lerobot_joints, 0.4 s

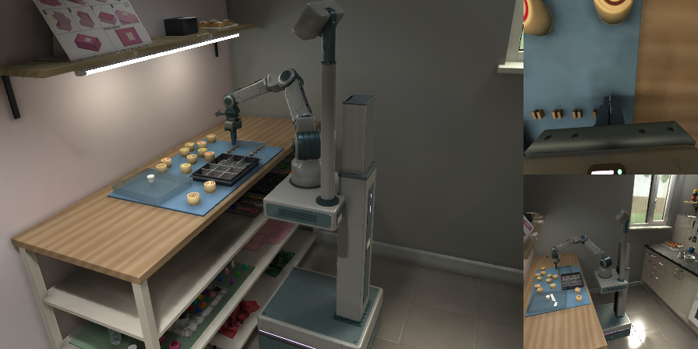R joints -120 -56 -123 83 -48 67 -2, 588 -275 30, 2 1 -100, 9 -100 0, 2. Torso joints 487. Base. Camera -559 1552 781, 44 -80 -40, -89 -46 -6
{"j1.pos": -119.7, "j2.pos": -56.1, "j3.pos": -123.1, "j4.pos": 82.7, "j5.pos": -48.4, "j6.pos": 66.8, "j7.pos": -1.6, "grip.pos": 2, "t1.pos": 487.1, "forward.pos": 0.0, "left.pos": 0.0, "turn_left.pos": 0.0}

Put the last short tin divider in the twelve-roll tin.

{"j1.pos": -119.8, "j2.pos": -55.4, "j3.pos": -122.7, "j4.pos": 82.1, "j5.pos": -47.8, "j6.pos": 68.4, "j7.pos": -1.8, "grip.pos": 0, "t1.pos": 487.2, "forward.pos": 0.0, "left.pos": 0.0, "turn_left.pos": 0.0}
